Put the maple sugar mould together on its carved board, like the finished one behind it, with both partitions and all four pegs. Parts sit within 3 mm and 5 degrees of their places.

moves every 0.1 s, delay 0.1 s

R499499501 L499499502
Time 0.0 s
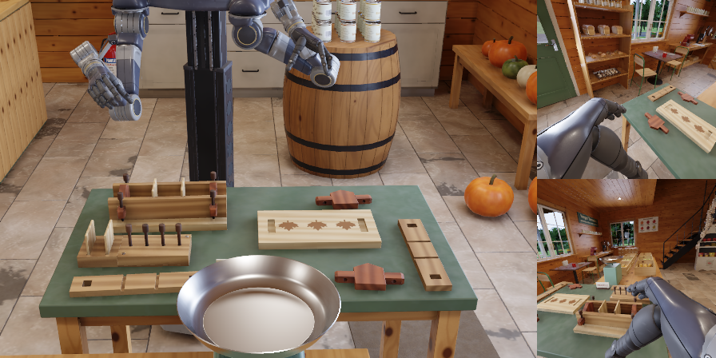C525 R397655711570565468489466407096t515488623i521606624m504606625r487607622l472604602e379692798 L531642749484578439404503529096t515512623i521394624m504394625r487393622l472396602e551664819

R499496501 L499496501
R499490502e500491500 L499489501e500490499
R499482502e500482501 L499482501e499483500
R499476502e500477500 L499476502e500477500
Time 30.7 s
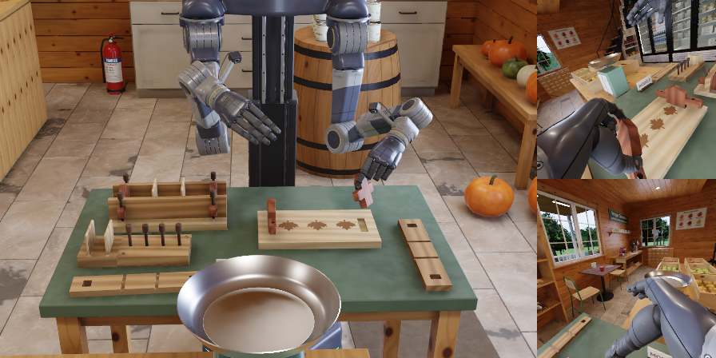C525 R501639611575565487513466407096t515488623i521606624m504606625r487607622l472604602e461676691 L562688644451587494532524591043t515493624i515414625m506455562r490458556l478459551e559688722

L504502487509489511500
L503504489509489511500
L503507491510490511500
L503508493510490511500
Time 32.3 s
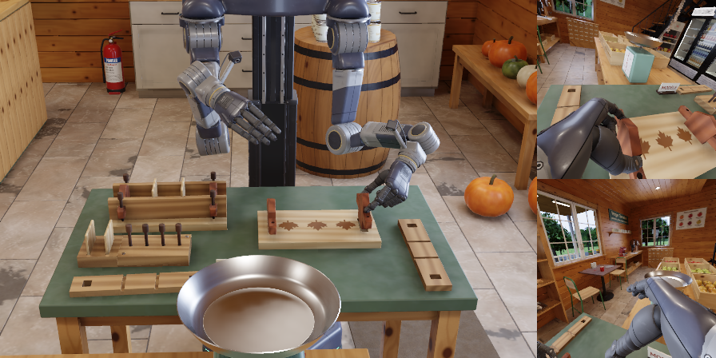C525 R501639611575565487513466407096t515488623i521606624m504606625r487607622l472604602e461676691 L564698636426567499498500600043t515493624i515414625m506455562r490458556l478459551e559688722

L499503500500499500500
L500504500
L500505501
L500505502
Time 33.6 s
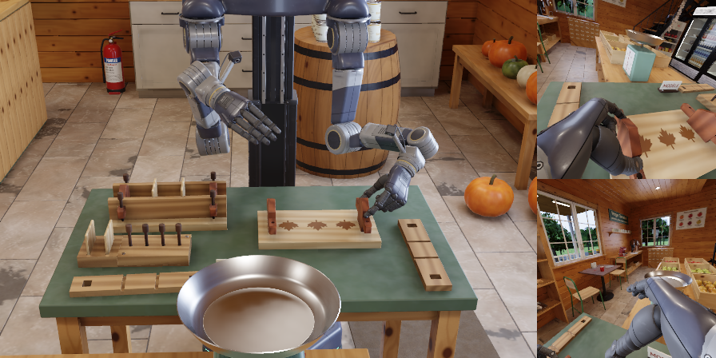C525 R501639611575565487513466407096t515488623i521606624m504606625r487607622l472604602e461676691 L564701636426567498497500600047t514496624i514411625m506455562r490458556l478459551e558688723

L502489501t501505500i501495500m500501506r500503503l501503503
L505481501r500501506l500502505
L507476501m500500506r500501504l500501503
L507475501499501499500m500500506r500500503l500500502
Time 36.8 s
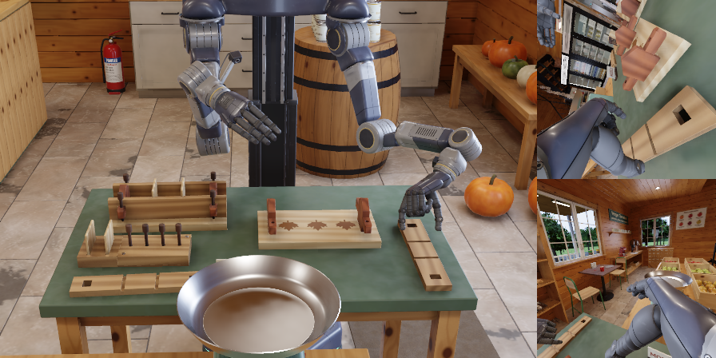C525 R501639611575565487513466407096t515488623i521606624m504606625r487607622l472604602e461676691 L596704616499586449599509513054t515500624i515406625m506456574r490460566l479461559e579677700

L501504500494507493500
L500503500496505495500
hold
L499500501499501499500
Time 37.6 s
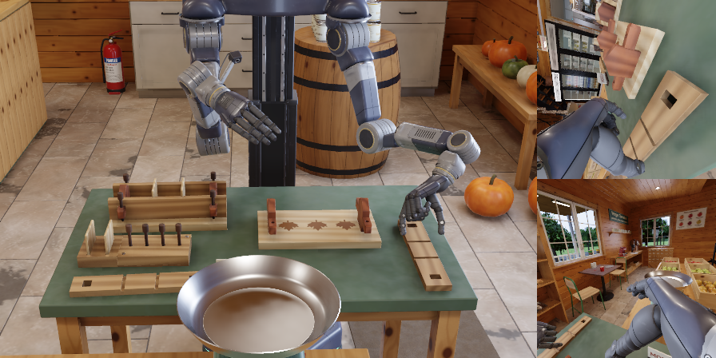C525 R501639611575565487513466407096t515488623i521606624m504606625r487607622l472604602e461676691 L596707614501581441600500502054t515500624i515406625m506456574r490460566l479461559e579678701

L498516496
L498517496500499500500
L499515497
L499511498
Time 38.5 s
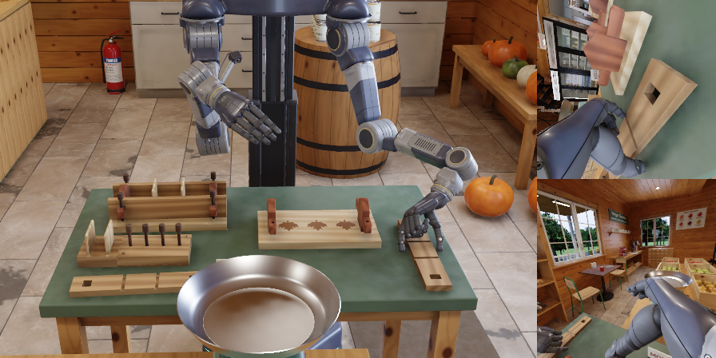C525 R501639611575565487513466407096t515488623i521606624m504606625r487607622l472604602e461676691 L596717612502581441600500503054t515500624i515406625m506456574r490460566l479461559e579678701

Rr500499500
Ri501500500m501500500r500480501l501492504
Ri502500500m502500500r501448487l503463506
Ri502500500r502439457l507439486
Rr502461448l506449460
Rr502488463l504476457
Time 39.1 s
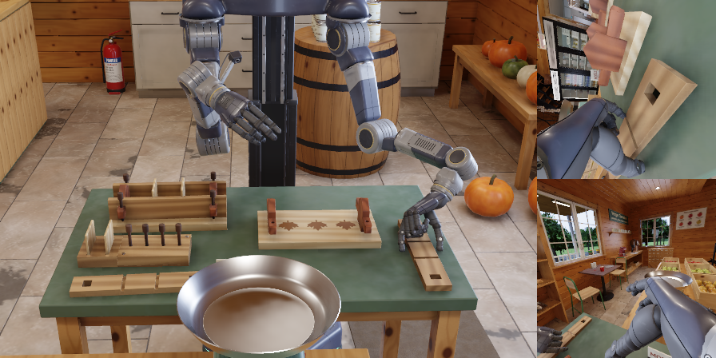C525 R501639611575565487513466407096t515488623i523605624m506606625r489544592l477550598e461676691 L596717612502581441600500503054t515500624i515406625m506456574r490460566l479461559e579678701

Rr501499489l500497472
Rr500500498l500500492
R500500501t500504501i500493501m500496500r500500497l500501496 Lt500495500i500505500
R503501503499499500500t500512501i500485501m500488500 Lt500487500i500513500
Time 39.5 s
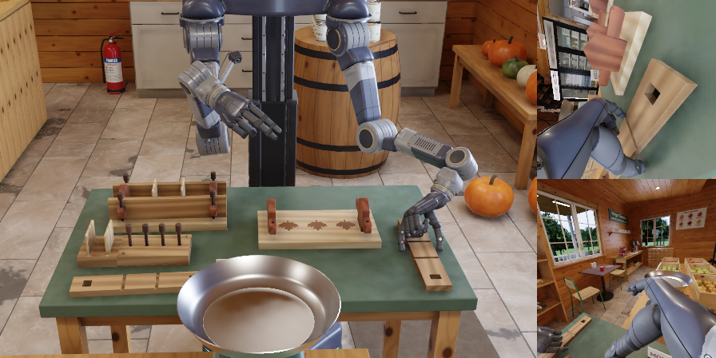C525 R501639611575565487513466407096t515488623i523606624m506606625r490540570l479539562e461676691 L596717612502581441600500503054t515500624i515406625m506456574r490460566l479461559e579678701

R506503505497497499500i500486500m500488500l500500498 Lt500487500i500513500
R509504507495496499500t500513500i501489500m500488500 Lt500488500i500512500
R511506507495495499500t500512500i501488500m500488500 Lt500501500i500501500
R512506507494494499500t500513500i500489500m501488500 Lt501489499i501511499m500500499r500500499l500500499
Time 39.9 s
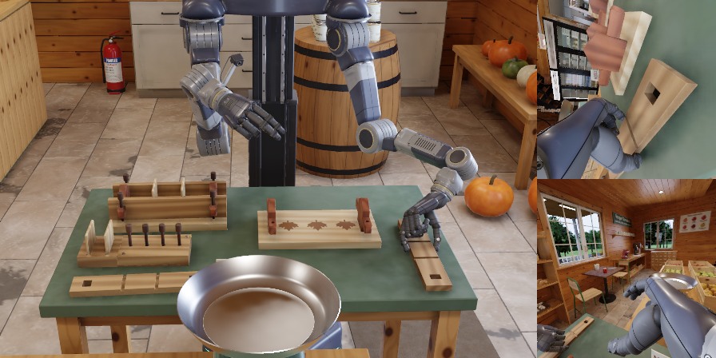C525 R504640612576564487516462409074t515501624i523589625m506593625r490540566l478539560e462677693 L596717612502581441600500503037t515489624i515418625m506456574r490460566l479461559e579678701

R511507508493493499500t500506500i500495500m501489500 Lt502477497i502523496m500500497r500500497l501500498
R510505508492492499500t500504500i500497500m500495500 Lt502468494i503532493l501499497
R509504507491492498500t500503500m500497500 L500498501i503531493m500500497r500500497
R507503506492492498500t500499500i500499500 L500490501t503466492i504532492m500500497r500500497l501500498
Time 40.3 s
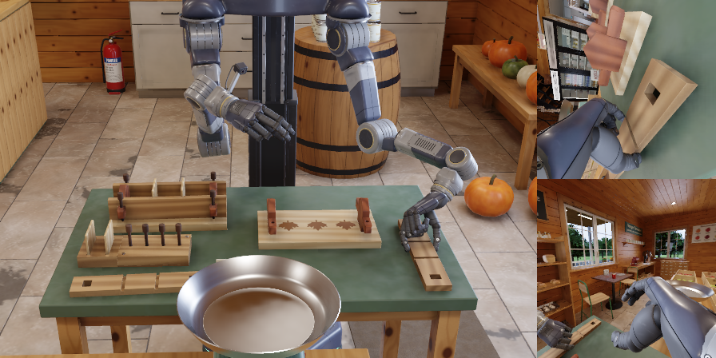C525 R510643616579561489526451417051t515512624i524579625m506579625r490540566l478539560e462680698 L596717612502581441600500503035t515489624i515420625m506456571r490460563l479461557e579678701

R504503505492491498500t500507500i499496500m500495499r500500499l501500499 L498481501m500500497r500500497l500500498
R502502504491491499500t500503500i499500500m500499500l501500500 L492473502500502502500i503532492m500500497r500500497l500500498
R501501503492492499500t500508499i500497499m500497499l500500499 L485468504501504505500
R500500503492492498500t500499500i501502500m500502500l500500501 L477464505501506508500t502467493m500500497r500499497l500499498
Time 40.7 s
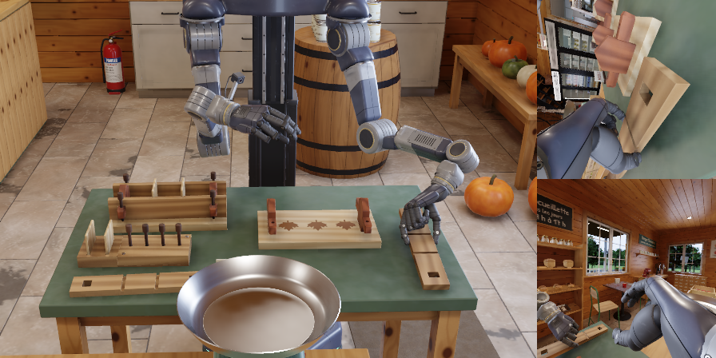C525 R512645617581558492536441428044t515517624i523576625m506576625r490540566l479539559e461680698 L594708612499581442600502501035t515488624i517419625m506456568r490460560l479460554e579677700

R500500502492492498500 L469463506502508510500
R499500502492492498500r500500501 L465464506503510510500m500500497l500499498
R498499502491492499500 L465464506502510511500r499499499
R499500501491492499500 L464465507502509511500
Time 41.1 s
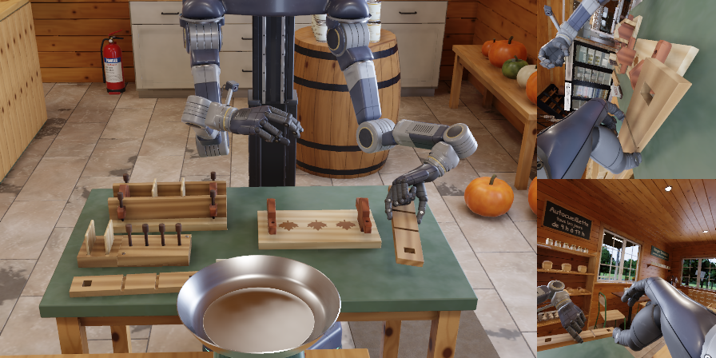C525 R513645618583555495542432440046t515516624i524578625m506578625r490540566l479539560e460680696 L580693615480582446598516489035t515488624i516420625m507456564r490459557l478459552e578675696

R499500500492492498500 L463466507503509511500m500499499r500499499l500499499
R500500501492492498500 L463466507503510511500e496494490
R500500501492492499500 L463466507502510511500e503495494
R501501501492492499500 L463467507502509511500t503467492r499499499e508496498
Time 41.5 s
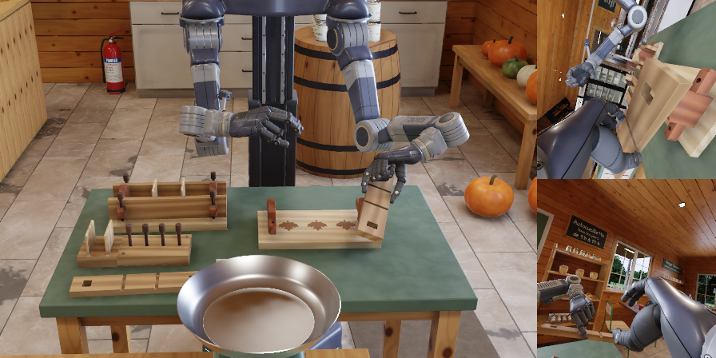C525 R513645618585553499547424455046t515516624i524578625m506578625r490540566l479539560e460677693 L563678617460579454592533477036t515488624i516420625m506455563r490458556l478458551e576673693

R502501501493493499500 L463468507502509512500e510495498
R503501501494494499500 L463468507502509511500e507494495
R503502501495495499500 L463468507502509511500e504494494
R502501501496496499500 L464471506502508510500e498494493
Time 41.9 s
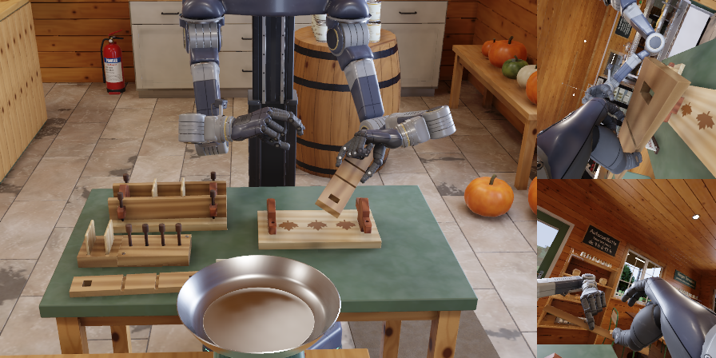C525 R514646618585552502549420467046t515516624i524578625m506578625r490540566l479539560e460676691 L549666620444574462583546468036t516488624i516420625m506455563r490458556l478458551e579672692

R502501501497497500500 L468475506502506508500e493496492
L475481505501504506500
L483487504500503504500
L491493503
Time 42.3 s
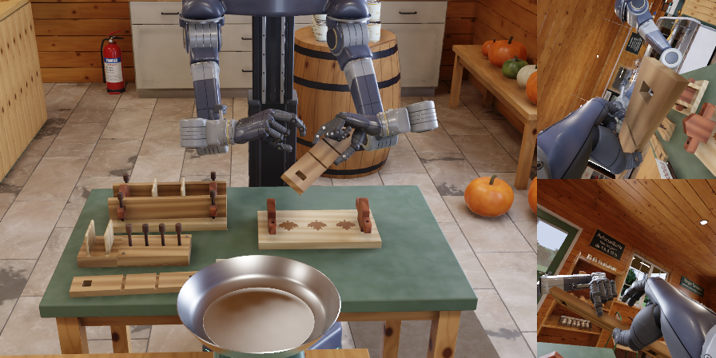C525 R515646618586552503550418473046t515516624i524578625m506578625r490540566l479539560e461675689 L535655622432567470573557462036t516488624i516420625m506455563r489458556l478458551e577670689

hold
hold
hold
L500499501
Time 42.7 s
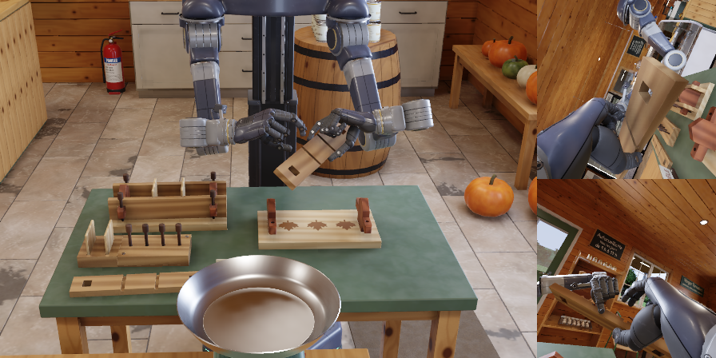C525 R515646618586552503551418473046t515516624i524578625m506578625r490540566l479539560e461675689 L532653623431566471572558461036t516488624i516420625m506455563r489458556l478458551e576670689

R499499502
R499499503
hold
R499499502
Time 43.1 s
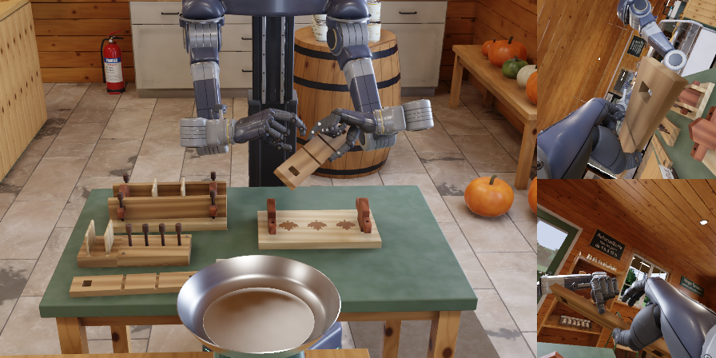C525 R515646618586552503550418473046t515516624i524578625m506578625r490540566l479539560e461675689 L532653623431566471572558461036t516488624i516420625m506455563r489458556l478458551e576670689

hold
hold
R505503502501501499500t500505500i500495500m500496500
R511506502502502499500 Lt501467493r500499500
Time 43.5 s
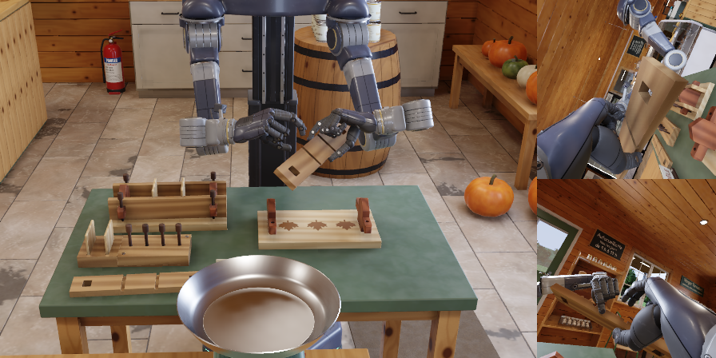C525 R515646618586552503550418473046t515516624i524578625m506578625r490540566l479539560e461675689 L532653623431566471572558461036t516488624i516420625m506455563r489458556l478458551e576670689

R514509502503502499500t500505500i500495500m500496500
R515509502504503498500t500504500i500495500m500496500
R513509502t500504500i500495500m500496500
R510507502502502499500t500504500i500495500m500496500
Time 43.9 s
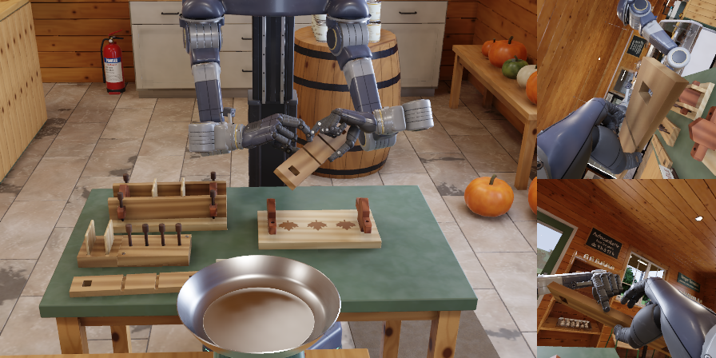C525 R522650618587549503547419466034t515522624i524570625m506572625r490540566l479539560e463678694 L533653623431566471572558461036t516488624i516420625m506455563r490457556l478458551e576670689

Rt500504500i500495500m500496500
R501501502t500504500i500495500m500496500
Rt500504500i500495500m500496500
Rt500505500i500495500m500496500
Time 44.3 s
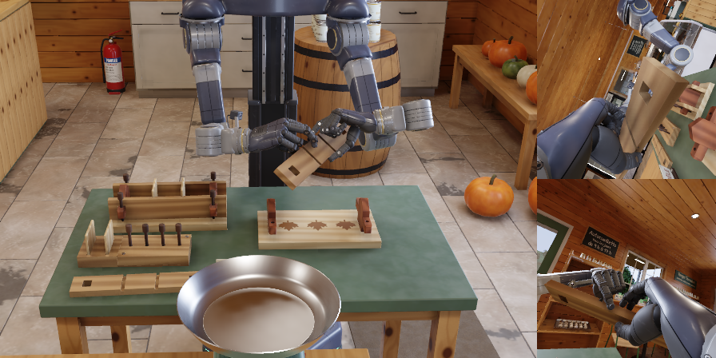C525 R524652618587549502547419465024t515526624i524565625m506567625r490540566l479539560e463678695 L533653623431566471572558461036t516488624i516420625m506455563r490457556l478458551e576670689

Rt499505500i500495500m500496500
Rt499504500i500494500m500496500
Rt500505500i499499500m500496501
Rt500500499m500496500
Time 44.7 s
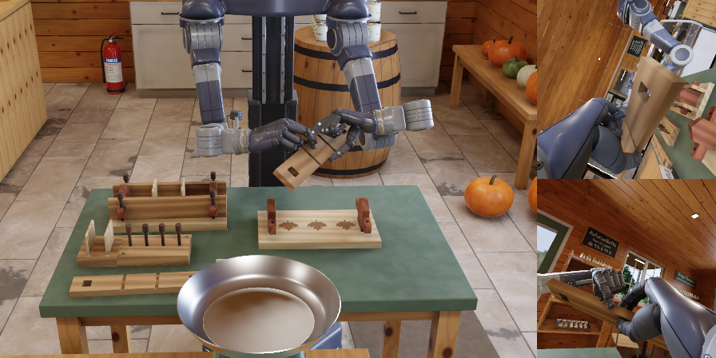C525 R524652618587549502546419465014t515531625i525560626m506562625r490540566l479539560e463678695 L532653623431566471572558461036t516488624i516420625m506455563r490457556l478458551e576670689

Rm500495500
Rt500508498i499493498m500497498r500500499l500500499
Rt502520495i499489497m499495497r500500497l500500498 Lt500474495i501525495
Rt503528490i498486495m499491495l501500497 Lt500491499i500509499
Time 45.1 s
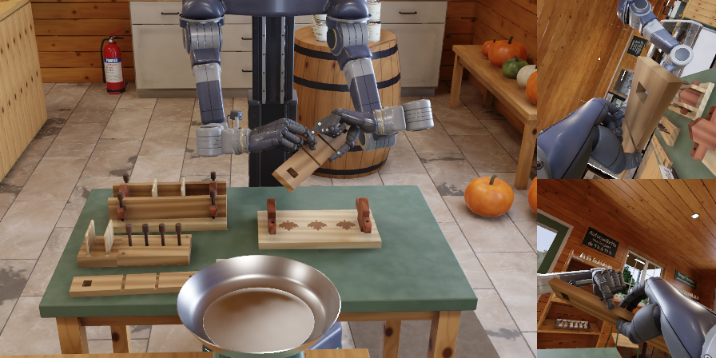C525 R524652618587549502547419465012t515532624i524559626m506559625r490540566l479539560e463678695 L532653623431566471572558461036t516488624i516420625m506455563r490457556l478458551e576670689

Rt503528489i497484494m499488494r500500497 L499498501t500501500i500499500
Rr500500497l501501497 Lt500502500i501498500
Rr500500497 Lt500502500i501497500
Rr500500497l500500498 L500499502t500503500i500496500
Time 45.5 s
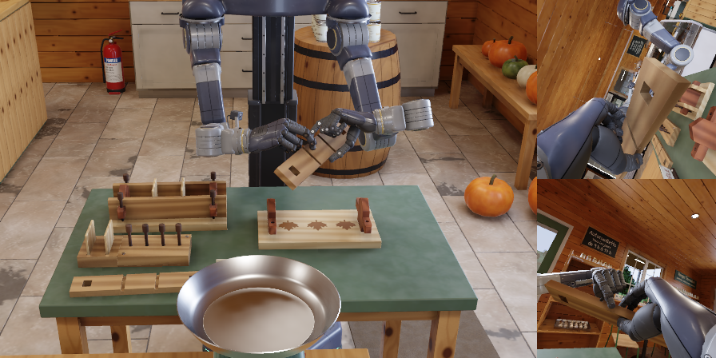C525 R524652618587549502547419465010t514534624i524559626m506560625r490540562l479539556e463678695 L532653622431566471572558461040t516492624i516418625m506455563r490457556l478458551e576670688

Rr500500497l500500498 L501498502t499511499i499489500m500501505r500502504l500502504
L506493505t499511499i499490500m500502507r500501503l500501503
R500498502t505527489r500501498l500501498 L512487507t499506500m500501507r500502506l501502505
R501498509502502502500 L516485508502499500500t500500501m500500506r500500504l501500503e512495500
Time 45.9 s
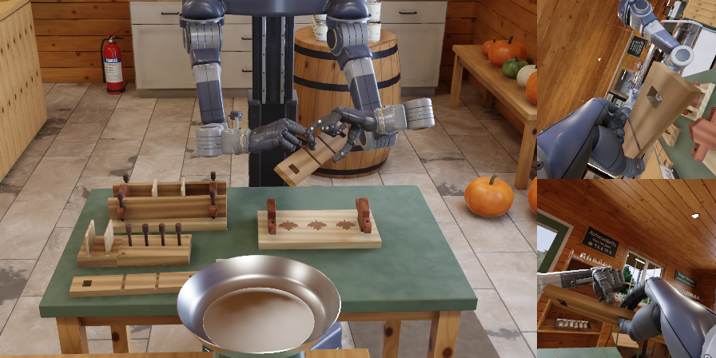C525 R524652618587549502547419465010t514534624i524559626m506560625r491540559l479540553e463678695 L534651624431566471572558461055t515502624i516407625m506457569r490458559l478460554e577670688

R502499517504504504500 L516485508504497500500r500500504l500500503e516496503
R503502523506507506500r499501499l500501499 L512487508507493501500r500500502l500500502e511500506
R503504524508510508500 L508490506510490503500t500499500m500500501r500500502
R502505524509511508500 L506492505512488504500r500500502l501500501
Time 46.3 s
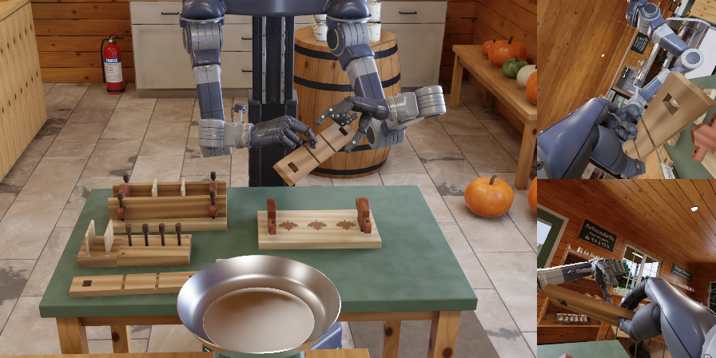C525 R525653624584554500549424457010t514534624i524559626m506560625r490541558l479541552e463681701 L540646626432567471573560468055t515501625i515406625m506457573r490459563l478460557e582669690

R501507524510512508500r500501499l500501499 L506491505513487503500l501500501
R502509523511512508500 L508489506513487503500r500501501
R502509522511513508500 L509488506513487504500r500501501l500501501
R502510521511513507500 L509488507513487504500
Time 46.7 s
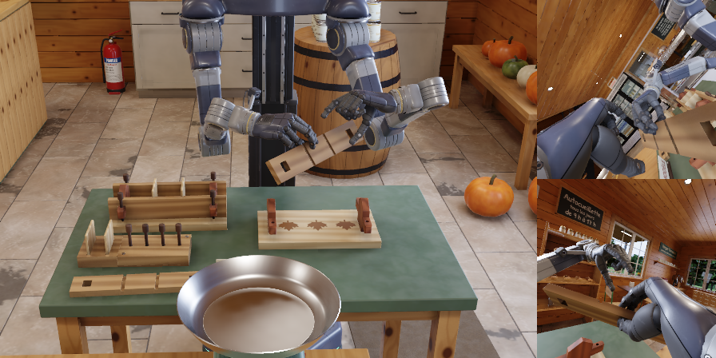C525 R526657635575566494548440435010t514534624i524559626m506560625r490542556l478542551e460687715 L544641628434570471573568498054t515500625i515406625m506457574r490459566l479460559e582672695

R502511520512513507500 L509488507513487503500
R502511520512513507500 L509489507513487503500
R502512519511512507500 L508489507513487504500
R502513519511512507500 L508490507513487504500
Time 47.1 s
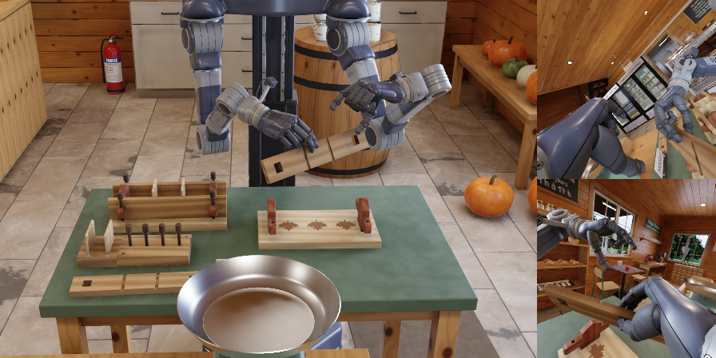C525 R526662643567574492540456420010t514534624i524559626m506560625r490542556l478542551e459688721 L548637630436572472568570523054t515500625i515406625m506457574r490460566l478461559e583674697

R502515519512513507500 L507490506513487503500
R501517518512513507500 L507492505513487503500
R501518518511513507500 L506494505513487504500
R502521518511513507500 L505496505513487504500
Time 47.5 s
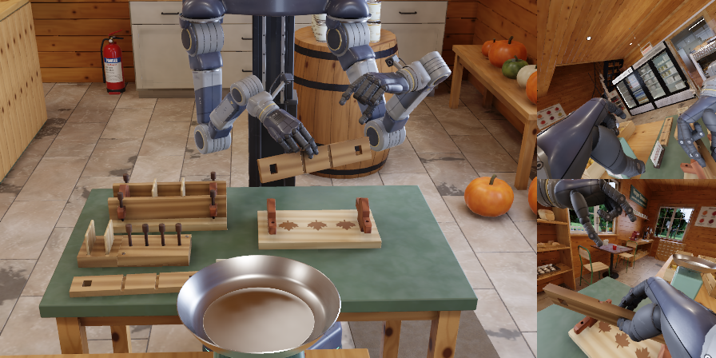C525 R527669650557582494527475407010t514534624i524559626m506560625r490542556l478542551e458689724 L552633633437574474557566549054t515500625i515406625m506457574r490460566l478461559e584674699

R502526517512513507500 L504497505513487503500
R502534517511512506500 L503499504512488503500
R501539515510511506500 L501501502511489503500
R500539510507508504500 L500502502509492502500
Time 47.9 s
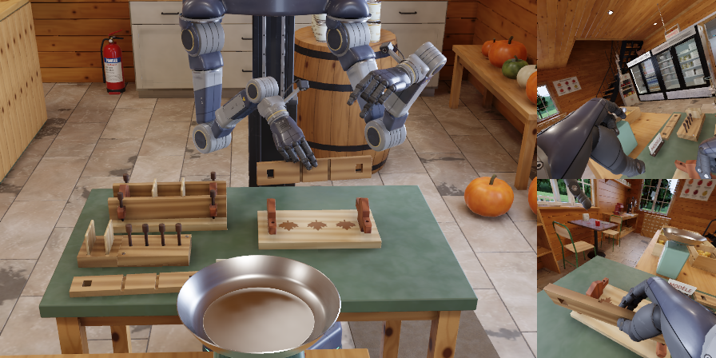C525 R528684659547588499508495400010t514534624i524559626m506560625r490542556l478542551e456689729 L555633634438575477540556573054t515500625i515406625m506457574r490460566l478461559e584675701

R500533505503504502500 L499502501506494501500
R499526503 L499501501
R499519502
R499510501
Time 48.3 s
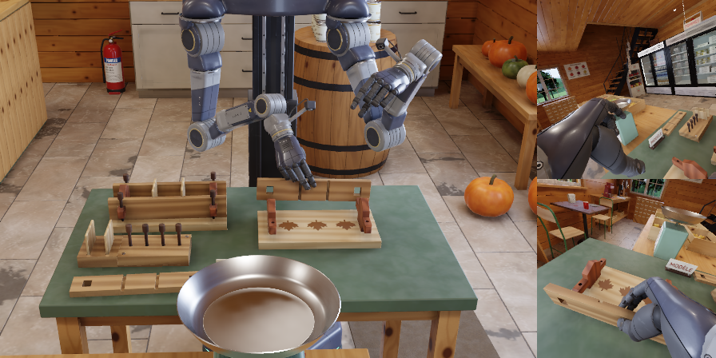C525 R528698661544590501502500400010t514534624i524559626m506560625r490542556l478542551e452689733 L555634634439576478533550580054t515500625i515406625m506457574r490460566l478461559e584675701

L499499502500500500500
hold
L499499501
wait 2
R499498500 L498499501
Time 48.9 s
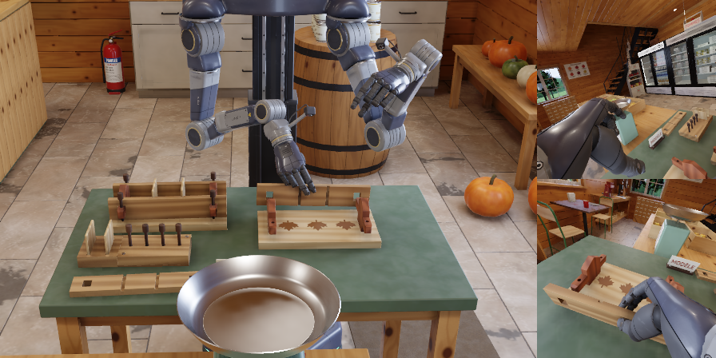C525 R528700661544590501502500400010t514534624i524559626m506560625r490542556l478542551e452689734 L555634634439576478533550580054t515500625i515406625m506457574r490460566l478461559e584675701

hold
hold
hold
R499500500501501499500
R499501498502502498500t506527489r500501499
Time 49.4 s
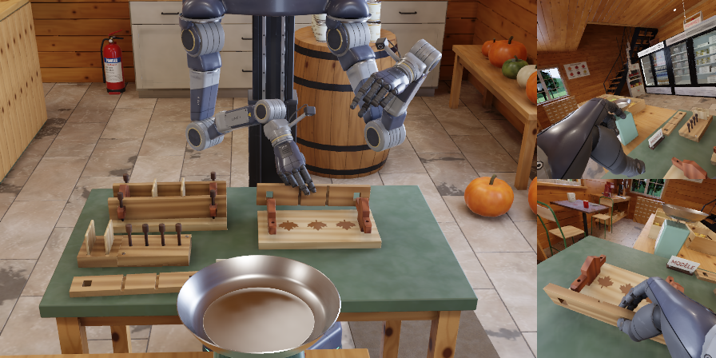C525 R528700660544590501502500400010t514534624i524559626m506560625r490542556l478542551e452689734 L555633634439576478533550580054t515500625i515406625m506457574r490460566l478461559e584675701

R499502497501502497500
R500502497501501497500
R499501498
R499500499
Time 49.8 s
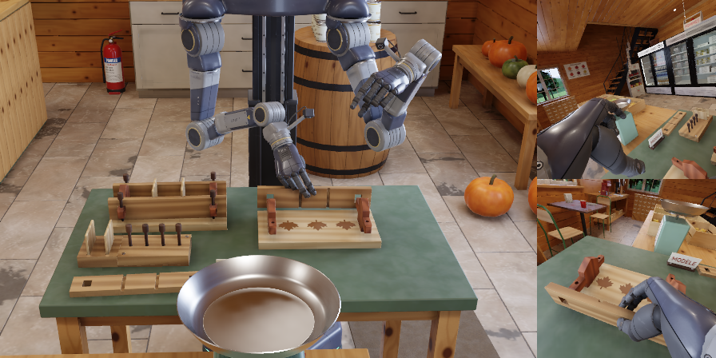C525 R528701659547588502500502400010t515534624i524559626m506559625r490543556l478542551e452689733 L555633634439576478533550580054t515500625i515406625m506457574r490460566l478461559e584675701

R499500499
R499499499
R499500498
R499501498
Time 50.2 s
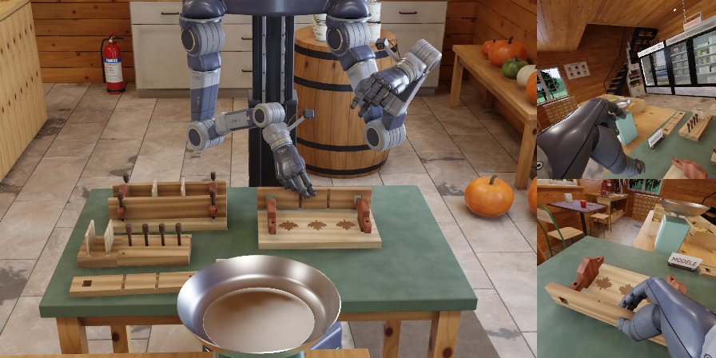C525 R528701658547588502500502400010t515534624i524559626m506559625r490543556l478542551e452689733 L555633634439576478533550580054t515500625i515406625m506457574r490460566l478461559e584675701

R500501498
R500500497
R499499496
R499499495
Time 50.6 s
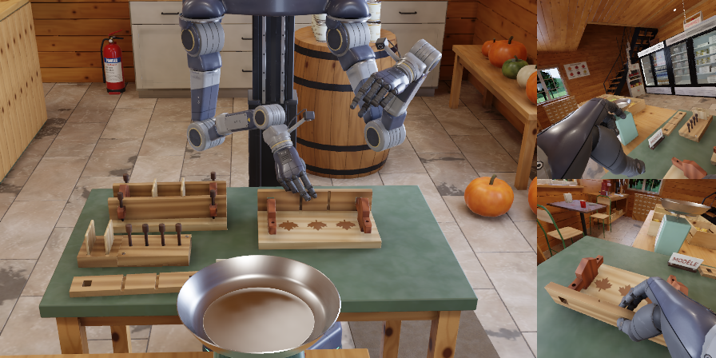C525 R529702656547588502500502400010t515534624i524559626m506559625r490543556l478542551e453689733 L555633634439576478533550580054t515500625i515406625m506457574r490460566l478461559e584675701

R499499494
R499499495
R499499498
R499499500
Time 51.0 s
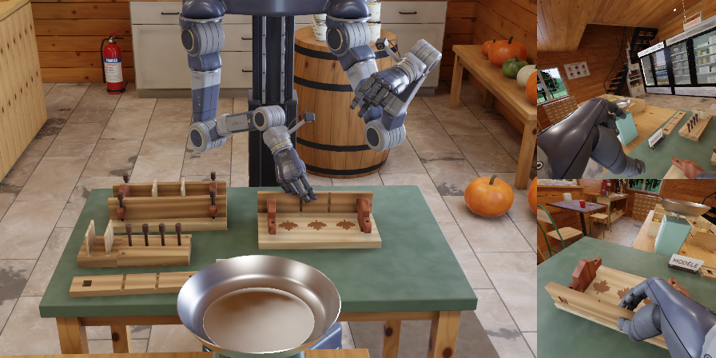C525 R529702654547588502500502400010t515534624i524559626m506559625r490543556l478542551e454689731 L555633634439576478533550580054t515500625i515406625m506457574r490460566l478461559e584675701

hold
hold
R499499496
R499499490
R499499488
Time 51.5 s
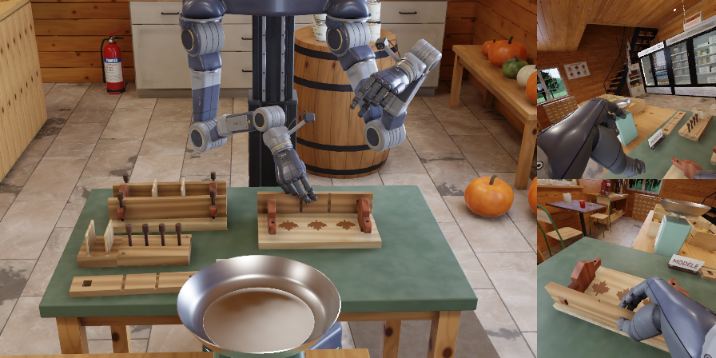C525 R529702652547588502500502400010t515534624i524559626m506559625r490543556l478542551e455689730 L555633634439576478533550580054t515500625i515406625m506457574r490460566l478461559e584675701

R499499488499499500500
R500499489
R500499490
R499499494
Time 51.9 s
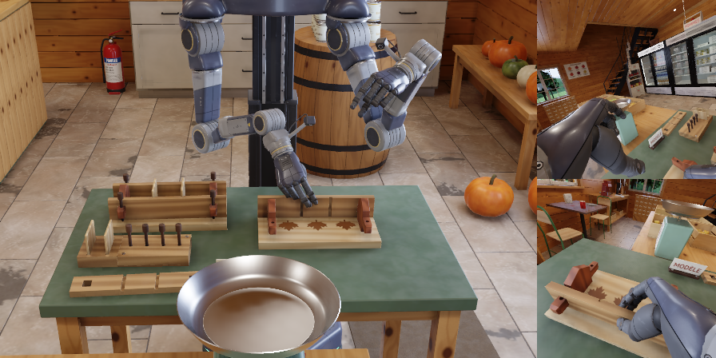C525 R529702646547588502501502400010t515534624i524559626m506559625r490543556l478542551e458689727 L555633634439576478533550580054t515500625i515406625m506457574r490460566l478461559e584675701

hold
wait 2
R499498501t502514495i499492497m500494497
Rt500499500i500499500m500499500
Rt500499500i500502500m500501500
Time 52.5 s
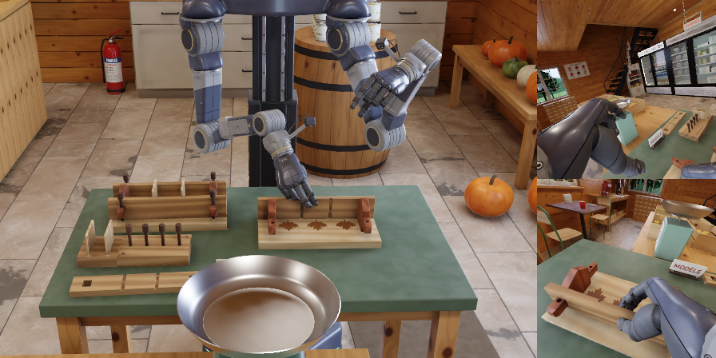C525 R529702645547588502501502400010t514534624i524559626m506559625r490543556l478542551e458689726 L555633634439576478533550580054t515500625i515406625m506457574r490460566l478461559e584675701

R499498501t500498500i500503500m500503500
Rt501498500i500504500m500504500
R499498501t501493500i500508500m500508500r500499502l500499501
R497490501i500508500r500498506l501498505
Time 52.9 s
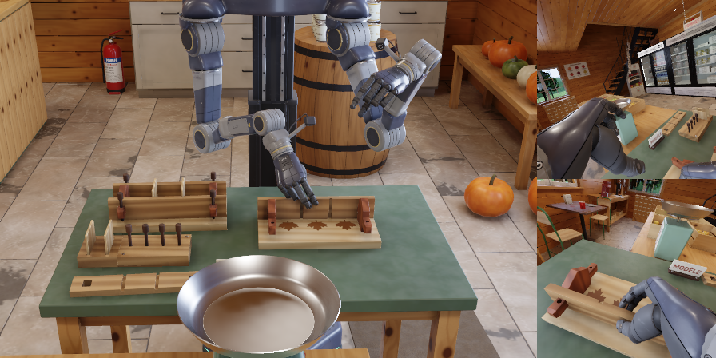C525 R529701645547588502501501400017t514530625i524562626m506562625r490543556l478542551e458689726 L555633634439576478533550580054t515500625i515406625m506457574r490460566l478461559e584675701

R495481501r500499504l500499503
R494476501i500502499m500502500r500499503l501498505
R494474501r500499505l500499504
R496475501
